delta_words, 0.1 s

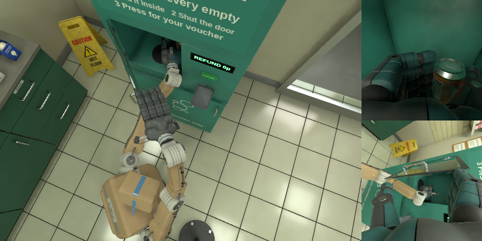R -157 885 293, -44 39 81, 8 -88 47, 156, tips 0 -96 181, 43 93 183, 14 93 183, -14 93 183, -43 93 183. L -75 1047 767, -5 9 99, 100 0 5, 79, tips 0 124 160, 43 20 159, 14 20 159, -14 20 159, -43 20 159. Camera 2077, -2 97 26, 100 2 0

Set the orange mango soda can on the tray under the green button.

R left 1 down 3 away 1 tipnear 1t500500500i500501500m500500500r500500500l500500500 L right 0 close 1t500499500i500501500m500501500r500501500l500501500
